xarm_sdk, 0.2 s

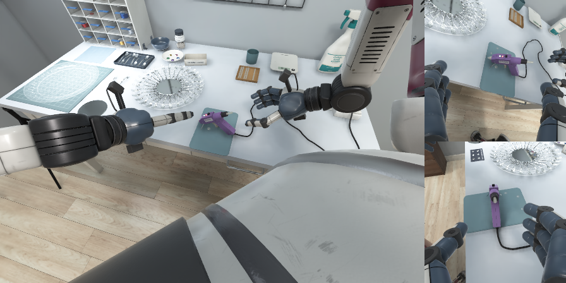R 455 -348 148, 65 49 -58, 61 -79 2, 79, tips 0 -49 145, 23 48 147, 0 47 147, -23 48 147. L 525 -86 184, 41 -70 -58, -58 -69 42, 126, tips 0 76 145, 23 -74 147, 0 -74 147, -23 -74 147. Camera 178 -36 536, 51 -29 -81, -50 -87 0
right.set_servo_cartesian([455.5, -348.5, 148.0, 177.6, -54.8, 39.8])
right.set_gripper_position(533)
right.move_thumb(0.0, -49.3, 144.9)
right.move_index(23.0, 47.6, 146.8)
right.move_middle(0.0, 47.5, 146.9)
right.move_ring(-23.0, 48.1, 147.0)
left.set_servo_cartesian([525.4, -85.7, 183.7, 143.9, -44.1, -13.1])
left.set_gripper_position(850)
left.move_thumb(0.0, 76.1, 144.6)
left.move_index(23.0, -74.1, 146.5)
left.move_middle(0.0, -74.1, 146.5)
left.move_ring(-23.0, -74.1, 146.5)

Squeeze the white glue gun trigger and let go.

finish()
